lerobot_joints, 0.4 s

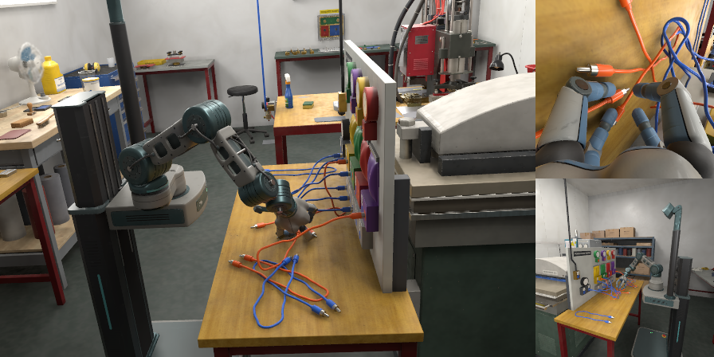R joints 87 -62 53 98 -52 26 -29, 495 -96 832, 19 69 -69, 81 28 51, 43, tips 0 -32 158, 30 0 157, 0 30 158, -31 0 157. Torso joints 580. Base. Camera 522 -1462 1522, -8 93 -36, 100 6 -7
{"j1.pos": 86.8, "j2.pos": -61.6, "j3.pos": 52.8, "j4.pos": 98.2, "j5.pos": -52.3, "j6.pos": 26.2, "j7.pos": -28.8, "grip.pos": 27, "thumb_x.pos": 0.0, "thumb_y.pos": -31.8, "thumb_z.pos": 157.5, "index_x.pos": 30.3, "index_y.pos": 0.0, "index_z.pos": 157.5, "middle_x.pos": 0.0, "middle_y.pos": 30.5, "middle_z.pos": 157.5, "ring_x.pos": -30.8, "ring_y.pos": 0.0, "ring_z.pos": 157.4, "t1.pos": 580.3, "forward.pos": 0.0, "left.pos": 0.0, "turn_left.pos": 0.0}

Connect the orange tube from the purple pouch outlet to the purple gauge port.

{"j1.pos": 86.5, "j2.pos": -60.7, "j3.pos": 54.2, "j4.pos": 96.9, "j5.pos": -53.8, "j6.pos": 27.4, "j7.pos": -30.4, "grip.pos": 27, "thumb_x.pos": 0.0, "thumb_y.pos": -32.4, "thumb_z.pos": 157.2, "index_x.pos": 31.2, "index_y.pos": 0.0, "index_z.pos": 157.7, "middle_x.pos": 0.0, "middle_y.pos": 31.2, "middle_z.pos": 157.8, "ring_x.pos": -31.6, "ring_y.pos": 0.0, "ring_z.pos": 157.6, "t1.pos": 580.3, "forward.pos": 0.0, "left.pos": 0.0, "turn_left.pos": 0.0}
